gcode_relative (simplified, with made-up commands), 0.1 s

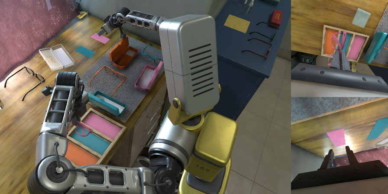R 661 -491 54, 64 -5 -77, 8 100 0, 38. L 400 121 171, 0 0 -100, -8 -100 0, 6. Base. Camera 33 500 961, 19 -59 -78, -90 -42 10

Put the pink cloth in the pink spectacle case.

T1 G91 G1 X0.2 Y0.4 Z-11.7
T2 G91 G1 X0.0 Y0.0 Z0.0 A0.0 B0.0 C0.0 S0.0
